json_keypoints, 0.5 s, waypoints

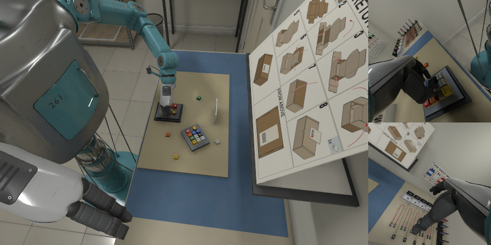R 472 -287 529, 0 0 -100, 100 0 0, 96, tips 15 -12 123, 21 106 124, 4 106 125. L 345 219 43, 0 0 -100, -30 95 0, 1, tips 18 -35 106, 18 -59 107, 6 -43 73. Base. Camera 628 -307 818, -20 52 -83, 95 32 -3
{"right": {"points": [472.6, -287.1, 649.0, 414.4, -287.1, 529.1, 530.4, -287.0, 528.9], "thumb": [15.0, -12.0, 123.1], "index": [21.2, 105.6, 124.3], "middle": [4.0, 106.3, 125.3]}, "left": {"points": [344.9, 218.1, 162.6, 341.6, 228.8, 42.6, 348.0, 208.5, 42.5], "thumb": [17.8, -35.0, 106.3], "index": [18.5, -59.5, 107.0], "middle": [6.1, -43.2, 73.3]}, "base": [0.0, 0.0, 0.000]}

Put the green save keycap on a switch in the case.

{"right": {"points": [472.2, -287.3, 649.2, 414.1, -287.3, 529.2, 530.1, -287.2, 529.1]}, "left": {"points": [415.0, 310.6, 175.8, 403.0, 319.1, 55.8, 427.3, 302.7, 55.8], "thumb": [17.7, -29.6, 106.0], "index": [17.4, -64.4, 107.6], "middle": [6.1, -43.2, 74.4]}, "base": [-0.1, 0.0, 0.000]}
